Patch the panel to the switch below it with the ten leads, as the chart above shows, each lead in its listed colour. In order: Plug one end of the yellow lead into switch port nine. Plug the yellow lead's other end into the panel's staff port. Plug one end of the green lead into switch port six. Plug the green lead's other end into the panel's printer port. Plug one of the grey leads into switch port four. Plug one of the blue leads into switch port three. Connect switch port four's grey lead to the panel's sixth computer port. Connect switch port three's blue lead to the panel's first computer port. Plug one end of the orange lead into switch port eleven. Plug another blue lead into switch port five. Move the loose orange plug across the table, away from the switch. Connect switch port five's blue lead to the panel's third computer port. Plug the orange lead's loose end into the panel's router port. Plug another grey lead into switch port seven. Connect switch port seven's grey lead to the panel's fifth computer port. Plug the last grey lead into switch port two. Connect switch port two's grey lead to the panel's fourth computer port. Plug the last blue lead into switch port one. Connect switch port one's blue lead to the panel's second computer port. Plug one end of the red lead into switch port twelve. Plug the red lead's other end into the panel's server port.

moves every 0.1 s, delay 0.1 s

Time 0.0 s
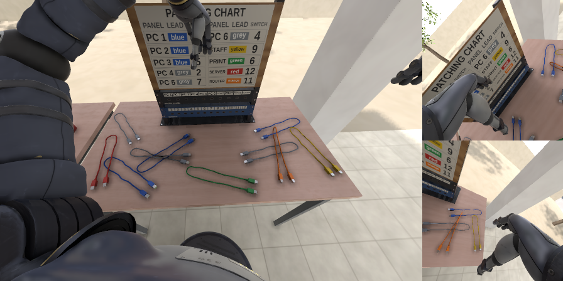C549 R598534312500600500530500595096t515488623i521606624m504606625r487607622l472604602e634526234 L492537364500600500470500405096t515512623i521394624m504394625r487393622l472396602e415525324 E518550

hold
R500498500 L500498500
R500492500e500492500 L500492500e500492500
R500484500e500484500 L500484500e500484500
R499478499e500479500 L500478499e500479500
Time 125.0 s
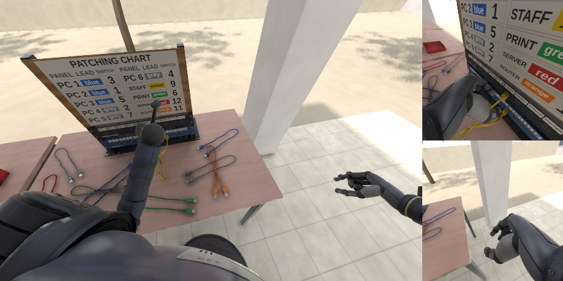C549 R611615301442577528543500590016t515525624i515569626m506543574r490540566l478539560e607610195 L435613364515575565597500478018t515476624i516430625m506456574r490460566l479461560e431629269 E518550

L502496487501520500500
L503498487501520499500e473494475
L503499487500519499500e473492476
L503501487500519500500e474490475
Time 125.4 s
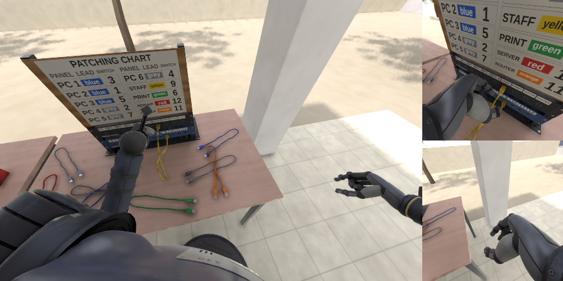C549 R611615301442577528543500590016t515525624i515569626m506543574r490540566l478539560e608610195 L437611358534574558587500450018t515476624i516430625m506456574r490460566l479461560e421627259 E518550

L503503488501519500500e475489475
L503504488501519499500e475487476
L504504488500519499500
L504504488500519499500
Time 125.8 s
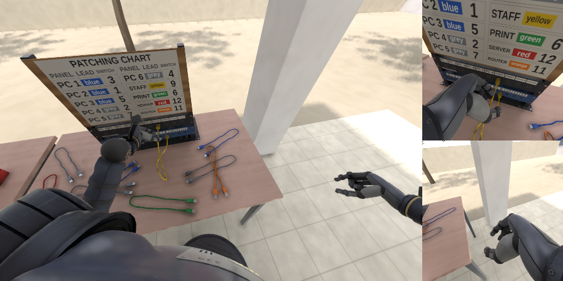C549 R611615301442577528543500590016t515525624i515569626m506543574r490540566l478539560e608610195 L440613352549574547569500427018t515476624i516430625m506456574r490460566l479461560e410622249 E518550

L504505489500519499500
L504505489500519499500
L504505489500520499500
L504505489501520499500
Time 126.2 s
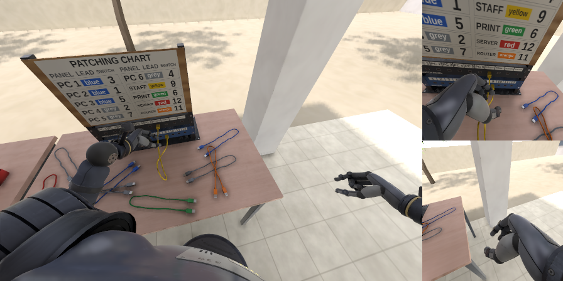C549 R611615301442577528543500590016t515525624i515569626m506543574r490540566l478539560e608610195 L442615347561573530545500411018t515476624i516430625m506456574r490460566l479461560e399615241 E518550

L504506490501519500500
L504506490500519500500
L505505490500519499500
L506506489500519499500
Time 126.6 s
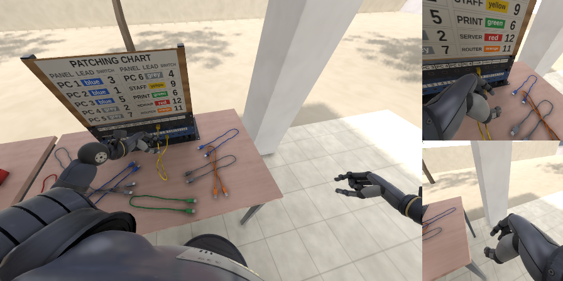C549 R611615301442577528543500590016t515525624i515569626m506543574r490540566l478539560e608610195 L444617341568573512517500401018t515476624i516430625m506456574r490460566l479461560e390605238 E518550

L506507487499519499500
L509510481499515499500
L514516468500508500500
L519521457
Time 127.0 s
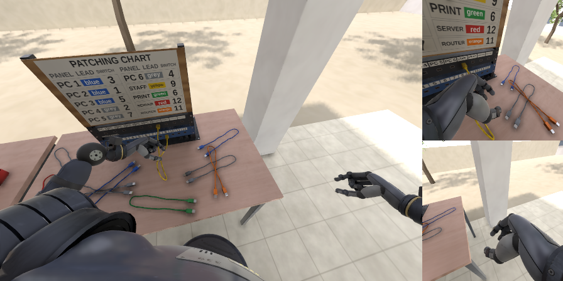C549 R611615301442577528543500590016t515525624i515569626m506543574r490540566l478539560e608610195 L448621333569572495492500400018t515476624i516430625m506456574r490460566l479461560e385600238 E518550

L521522452
L521523453
L520524454
L520525455
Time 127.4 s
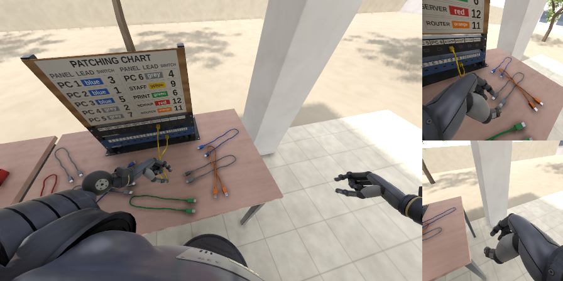C549 R611615301442577528543500590016t515525624i515569626m506543574r490540566l478539560e608610195 L457631313569572494492500400018t515476624i516430625m506456574r490460566l479461560e393600219 E518550

L521527456
R500500500 L521528458
L520530464
L518529473
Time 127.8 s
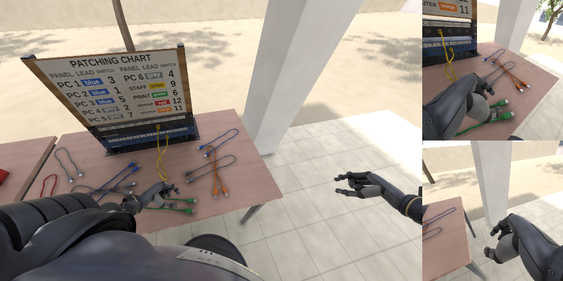C549 R611615301442577528543500590016t515525624i515569626m506543574r490540566l478539560e608610195 L466643295569572495492500400018t515476624i516430625m506456574r490460566l479461560e404595201 E518550

L513523484
L507515493
L503507498
L501502500
